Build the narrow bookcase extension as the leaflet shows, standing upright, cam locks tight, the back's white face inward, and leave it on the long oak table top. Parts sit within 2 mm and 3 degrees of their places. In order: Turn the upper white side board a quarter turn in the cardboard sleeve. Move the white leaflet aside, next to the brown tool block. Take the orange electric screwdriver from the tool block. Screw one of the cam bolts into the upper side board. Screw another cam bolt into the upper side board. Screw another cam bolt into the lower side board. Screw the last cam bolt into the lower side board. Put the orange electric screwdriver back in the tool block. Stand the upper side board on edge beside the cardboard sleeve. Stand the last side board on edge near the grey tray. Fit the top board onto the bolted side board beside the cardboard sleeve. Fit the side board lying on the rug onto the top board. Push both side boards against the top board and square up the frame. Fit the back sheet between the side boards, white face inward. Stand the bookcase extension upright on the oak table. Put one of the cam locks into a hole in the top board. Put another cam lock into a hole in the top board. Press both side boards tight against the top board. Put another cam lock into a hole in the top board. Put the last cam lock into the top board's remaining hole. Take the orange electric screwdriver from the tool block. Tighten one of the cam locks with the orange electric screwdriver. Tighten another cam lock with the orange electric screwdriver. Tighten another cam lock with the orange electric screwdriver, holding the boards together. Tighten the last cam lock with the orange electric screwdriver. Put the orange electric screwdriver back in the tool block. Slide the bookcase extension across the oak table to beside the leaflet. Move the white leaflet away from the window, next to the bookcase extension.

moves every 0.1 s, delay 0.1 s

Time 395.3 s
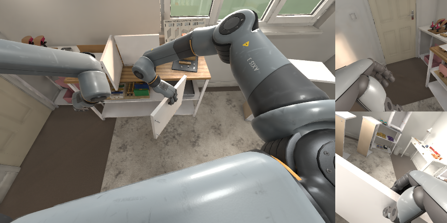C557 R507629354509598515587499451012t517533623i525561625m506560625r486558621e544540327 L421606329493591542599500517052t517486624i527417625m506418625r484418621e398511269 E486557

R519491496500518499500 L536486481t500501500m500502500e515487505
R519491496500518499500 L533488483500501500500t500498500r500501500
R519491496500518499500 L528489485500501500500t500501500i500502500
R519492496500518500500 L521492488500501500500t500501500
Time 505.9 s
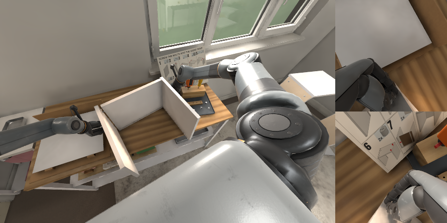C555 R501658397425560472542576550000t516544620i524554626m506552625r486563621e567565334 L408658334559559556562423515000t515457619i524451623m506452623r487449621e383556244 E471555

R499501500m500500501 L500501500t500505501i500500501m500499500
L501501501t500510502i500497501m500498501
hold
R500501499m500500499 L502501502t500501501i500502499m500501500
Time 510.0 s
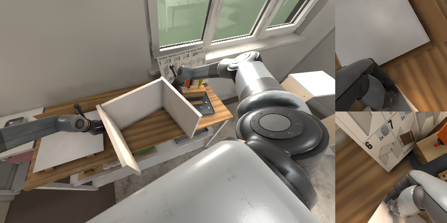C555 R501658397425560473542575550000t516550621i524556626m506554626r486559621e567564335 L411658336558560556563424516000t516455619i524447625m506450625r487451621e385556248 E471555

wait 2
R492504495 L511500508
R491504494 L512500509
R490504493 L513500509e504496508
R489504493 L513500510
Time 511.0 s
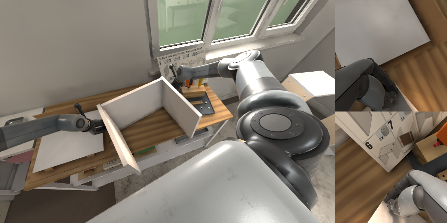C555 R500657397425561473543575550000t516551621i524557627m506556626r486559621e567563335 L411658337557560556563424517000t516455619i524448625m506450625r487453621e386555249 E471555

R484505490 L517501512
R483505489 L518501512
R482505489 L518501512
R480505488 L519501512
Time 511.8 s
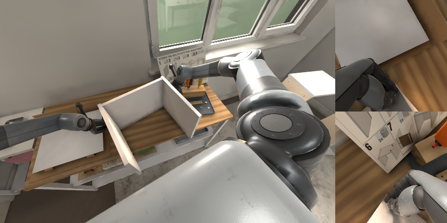C555 R500657397426562474544574551000t516553620i524558627m506557625r486559621e567562335 L412658337557561555564425517000t516455619i524448625m506449625r487453621e386554250 E471555

hold
R478506486
hold
hold
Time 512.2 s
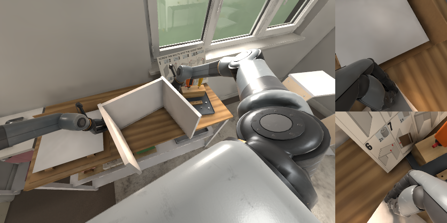C555 R500657397426562474544574551000t516553620i524558627m506558625r486559621e567562335 L412658337557561555564425517000t516454619i524448625m506449625r487453621e386554250 E471555

R479506485497499503500 L519501512502502498500
R479506484497500503500 L519501513
R480506482497500503500 L517501514502503498500
R480506479497501503500 L516501515502504497500
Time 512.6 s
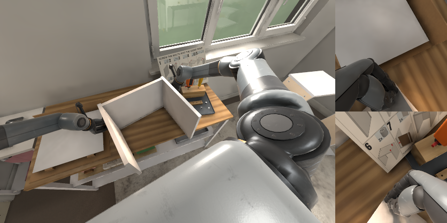C555 R500657397426562476545574550000t516553620i524558627m506558625r486559621e568561335 L411658337557561555564425517000t516454619i524448625m506449625r487453621e386554250 E471555

R481506477497502503500 L514501515502505497500
R481506474496502503500 L512501516502506498500
R481507473496502503500 L511501516502506498500
R481507471496503503500 L510501517502506498500
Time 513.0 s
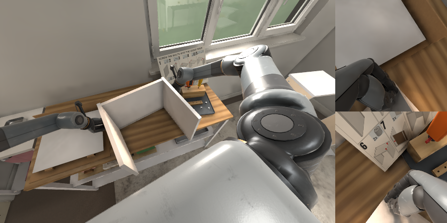C555 R501657394424562480548573548000t516553620i524558627m506559626r486559621e570559334 L410658339561561551565425513000t516454619i524448625m506449625r487453621e385557249 E471555

R480507470496504503500 L510501517502506498500
R480508470496503503500 L510501517502506498500
R480508471496503503500 L511501517502507498500
R480508470496503503500 L511501517502507497500
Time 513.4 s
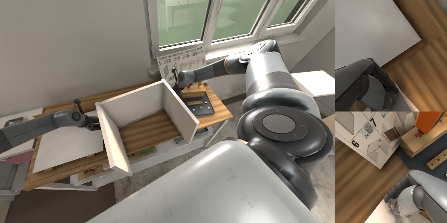C555 R502657389423562487551573545000t517553620i524558627m506560626r486559621e573555334 L407658341564561546566425508000t516454619i524448625m506449625r487453621e386560248 E471555

R479507471496503503500 L512501516502506497500
R479507472496502503500 L513501516502505498500
R478507475496502503500 L514501515502505498500
R478507477496501503500 L515501514502504498500
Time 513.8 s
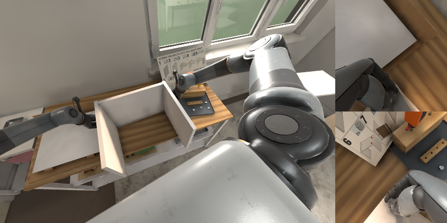C555 R503657384422562492554574541000t517553620i524558627m506560626r486559621e574551333 L404658343568561541566425503000t516454619i524448625m506449625r487453621e386564249 E471555

R478507479497500503500e491496504 L517502513502503497500
R478507481e491498504
hold
L520501510501502498500
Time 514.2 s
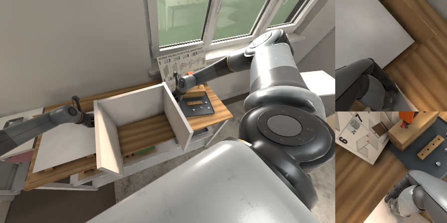C555 R503657382421562495555574539000t517553620i524558627m506560626r486559621e574549334 L403658344569561540566425501000t516454619i524448625m506449625r487453621e387566249 E471555

hold
hold
R478507488497499503500 L521502509
hold
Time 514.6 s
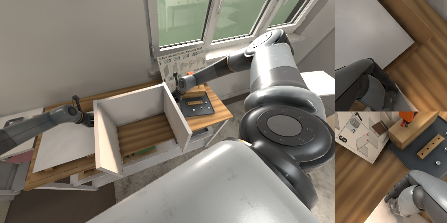C555 R503657382421562494555574539000t516553620i524558627m506559626r486559621e574549333 L403658345569561539566425500000t516454619i524448625m506449625r487453621e388565250 E471555

hold
hold
hold
hold
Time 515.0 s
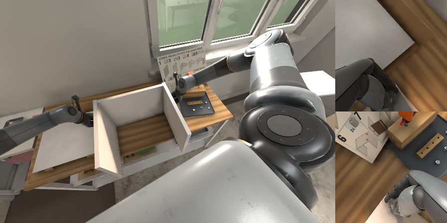C555 R503657381421562494555574538000t516553620i524558627m506559626r486559621e574549334 L403658345568561540567425500000t516454619i524448625m506449625r487453621e388565250 E471555

hold
hold
hold
hold
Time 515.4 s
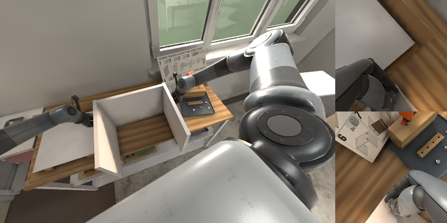C555 R503657381421561494555574538000t516553620i524558627m506559626r486559621e574549334 L402658345568561540567425501000t516454619i524448625m506449625r487453621e388565250 E471555

hold
hold
hold
L525502509
R481505492
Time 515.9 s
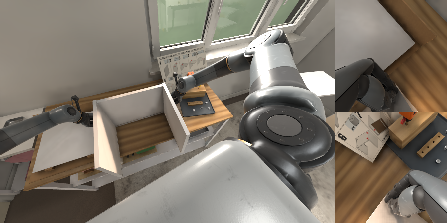C555 R503657381421561494555574538000t516553620i524558627m506558626r486559621e574549334 L402658345568561540567426501000t516454619i524448625m506449625r487453621e388565250 E471555

R483505492 L523502508
R485505493 L521502508
R487504494 L519502507
R489504495 L518502506
R491503496 L516502505
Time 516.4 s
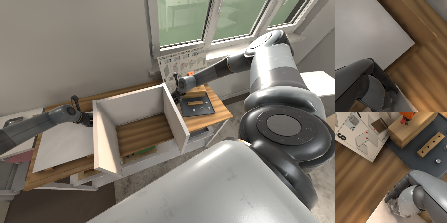C555 R503657381421561493555575538000t516552620i524558627m506558626r486559621e575549333 L402658345569561540566425500000t516454619i524448625m506449625r487453621e388566249 E471555

R492503496 L514502504
hold
hold
hold
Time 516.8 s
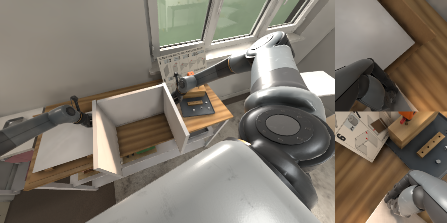C555 R504657381421560493554575538000t516552620i524557627m506557626r486559621e576550333 L402658344569560539566425500000t516455619i524448625m506450625r487453621e388566249 E471555

R491502496
hold
hold
L514501505
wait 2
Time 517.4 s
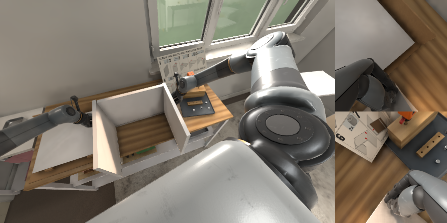C555 R504657381421560493554575538000t516552620i524557627m506557626r486559621e576550333 L402658344569560540566425500000t516455619i524448625m506450625r487453621e388566249 E471555

hold
hold
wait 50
R490502497 L512501504
R491502497 L510501503
